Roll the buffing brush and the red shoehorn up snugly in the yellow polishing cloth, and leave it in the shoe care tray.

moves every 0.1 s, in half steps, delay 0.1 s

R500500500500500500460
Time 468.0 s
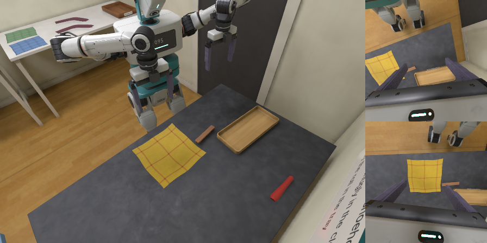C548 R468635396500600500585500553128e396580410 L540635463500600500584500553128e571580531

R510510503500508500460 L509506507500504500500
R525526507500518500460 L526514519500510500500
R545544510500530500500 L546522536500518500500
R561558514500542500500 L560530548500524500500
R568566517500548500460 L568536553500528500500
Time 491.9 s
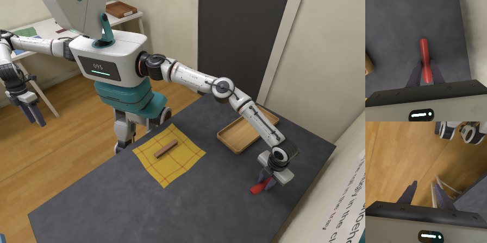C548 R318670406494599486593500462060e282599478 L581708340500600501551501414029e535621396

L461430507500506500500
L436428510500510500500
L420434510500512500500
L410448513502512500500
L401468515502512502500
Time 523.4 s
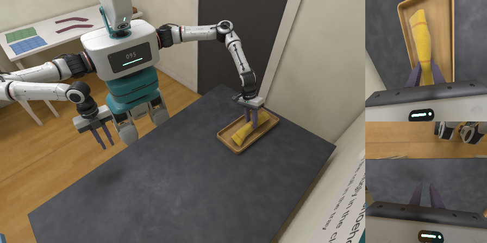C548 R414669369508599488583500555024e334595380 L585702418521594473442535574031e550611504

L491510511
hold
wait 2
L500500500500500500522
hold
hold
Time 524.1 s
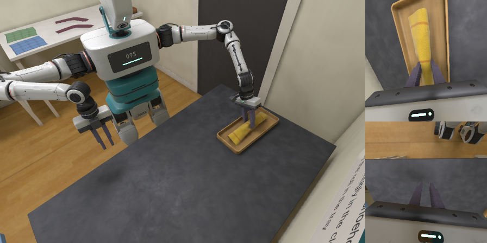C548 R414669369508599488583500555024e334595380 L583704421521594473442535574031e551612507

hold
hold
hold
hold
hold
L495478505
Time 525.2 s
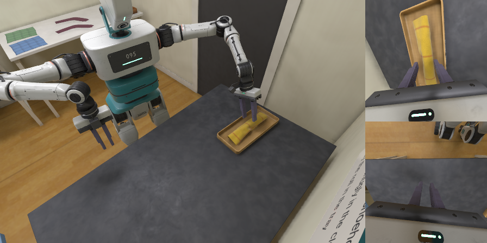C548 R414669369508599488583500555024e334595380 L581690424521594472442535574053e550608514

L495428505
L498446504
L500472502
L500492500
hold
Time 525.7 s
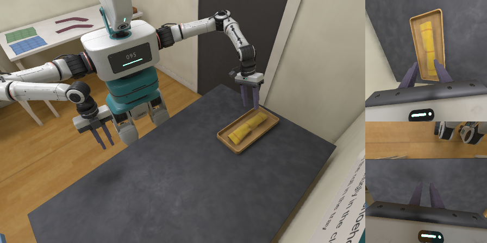C548 R414669369508599488583500555024e334596380 L579673426521594472442535574053e549603518

hold
L500500500
hold
hold
hold
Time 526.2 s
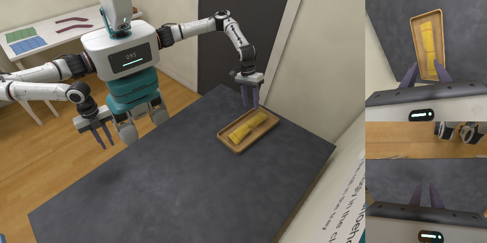C548 R414669369508599488583500555024e334596380 L579673426521594473442535574053e549603517

hold
hold
hold
hold
hold
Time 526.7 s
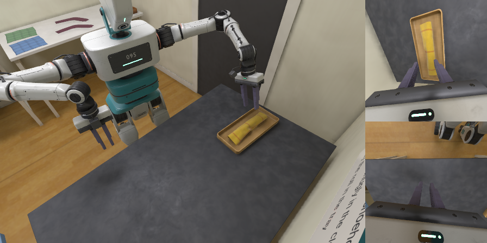C548 R414669369508599488583500555024e334596380 L579673426521594473442535574053e549603517

done
